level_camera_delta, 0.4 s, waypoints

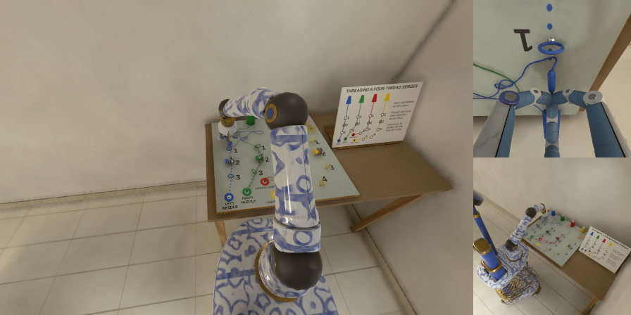R -49 638 654, -6 93 35, -92 -19 35, 0, tips 0 -8 133, 7 3 134, -6 3 133. Base. Head -6 51. Camera 1456, 0 78 62, 100 0 0

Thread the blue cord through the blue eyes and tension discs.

R501503494497503499500t500504497i494498497m504498497 B500500500 E501500
